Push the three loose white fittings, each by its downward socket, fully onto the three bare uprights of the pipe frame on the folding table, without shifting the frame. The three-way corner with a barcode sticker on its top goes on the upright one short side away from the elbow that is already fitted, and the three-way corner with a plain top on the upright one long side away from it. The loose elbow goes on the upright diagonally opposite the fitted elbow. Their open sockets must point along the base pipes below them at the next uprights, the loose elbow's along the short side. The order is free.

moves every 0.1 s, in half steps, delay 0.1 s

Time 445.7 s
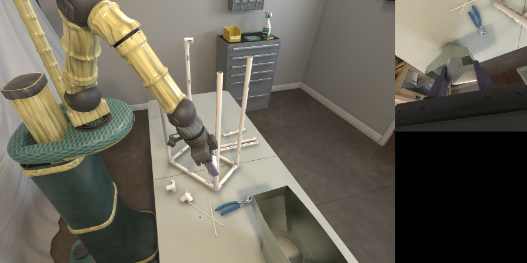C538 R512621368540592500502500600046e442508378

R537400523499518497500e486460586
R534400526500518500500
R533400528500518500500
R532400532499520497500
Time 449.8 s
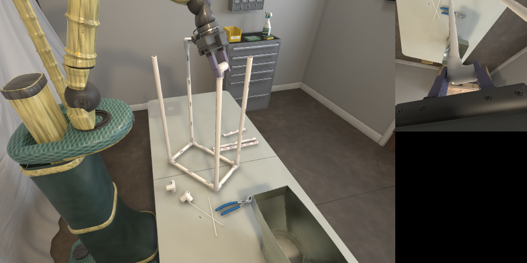C538 R520569424534590472562501578046e427492429

hold
R500498500
hold
hold
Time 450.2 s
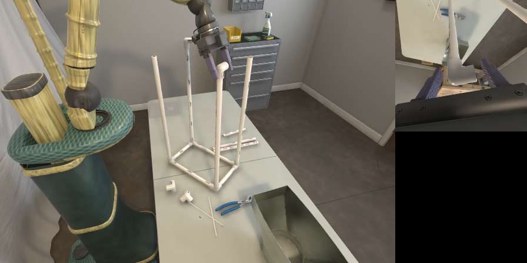C538 R520569424533590473562500578076e427492428

hold
R500472500
R501444496502496501500
R514432484501488503500
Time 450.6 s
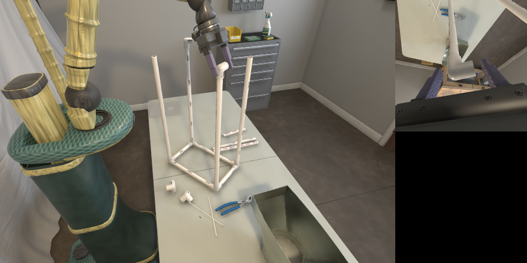C538 R520565424533591474562500578076e427491428

R528438467503482505500
R542458457503478505500
R548478451503476505500
R547494446503474505500
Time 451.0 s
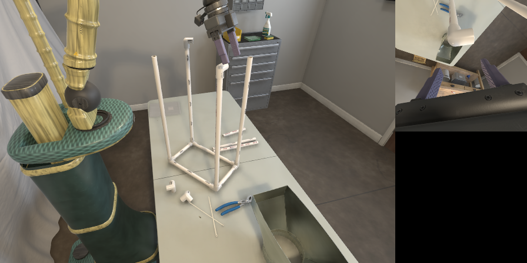C538 R527554417534592480550500586076e428492425

R547510442502472507500
R545526439502472507500
R542540436503470505500
R535556438503466505500
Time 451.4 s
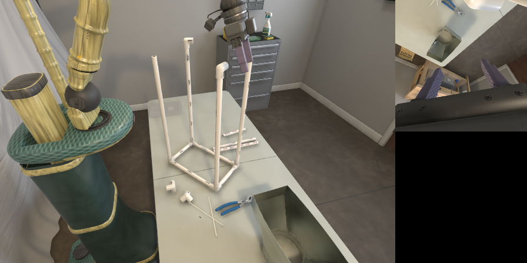C538 R537557404532594489531500595076e439496419

R526568439501466504500
R516580444501464504500
R508590452501462504500
R492598460499462504500
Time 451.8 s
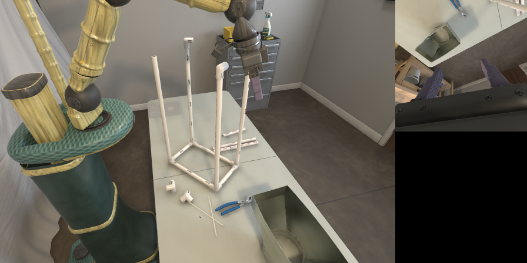C538 R542573391530595499505500600076e448502409

R481600468499464502500
R472602478500464500500
R463600484500464500500
R457600490500462500500
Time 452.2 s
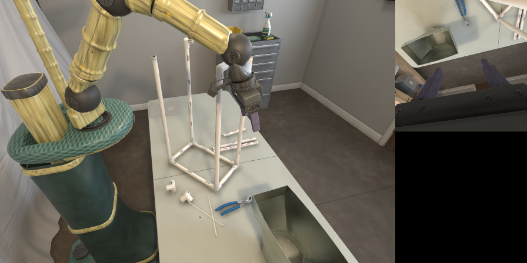C538 R538595385528596507477500597076e452506399

R451596496500462500500
R446594503501464498500
R442592508501464498500
R439592511501464498500
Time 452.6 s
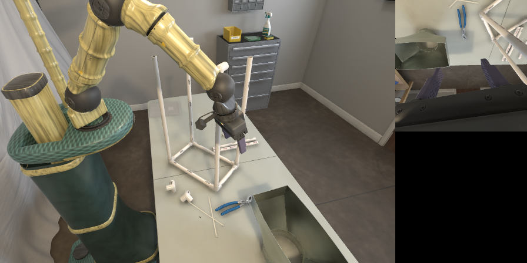C538 R527616385526595515451500587076e452510389

R436588515503464499500
R435586518503462499500
R432586520503462499500
R432584522503462499500
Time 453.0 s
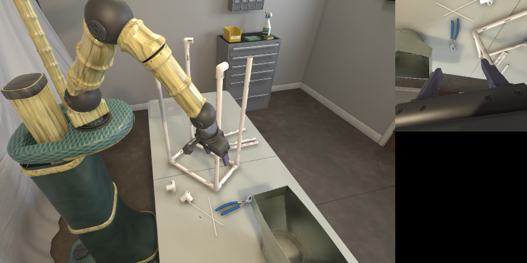C538 R513636389522595523428500570076e453516377

R430582525503462499500
R430580527503464499500
R430580527503464499500
R429580529503462499500
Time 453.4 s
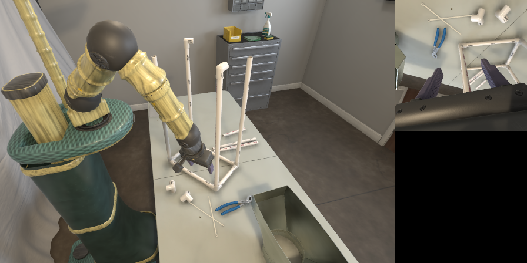C538 R498654394516594530412500547076e455527365

R429578529503462499500
R429578529502464501500
R430580532502464501500
R432582534502462501500
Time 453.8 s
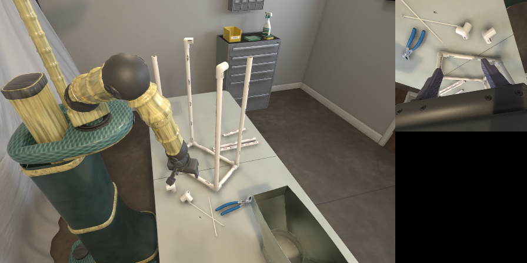C538 R482672401507593535402500520076e461542359

R432582532502464501500
R437584532502466501500
R441586531502468501500
R451582528502474501500
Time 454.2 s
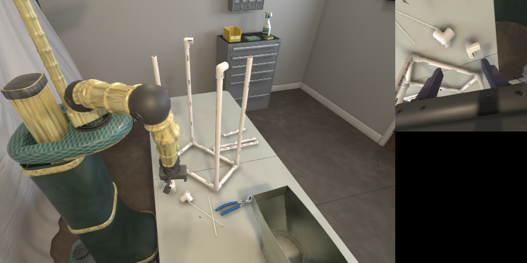C538 R468690408497593538400500493076e470559360

R463576523502480501500
R476564515500488500500
R488550511500494500500
R494528504
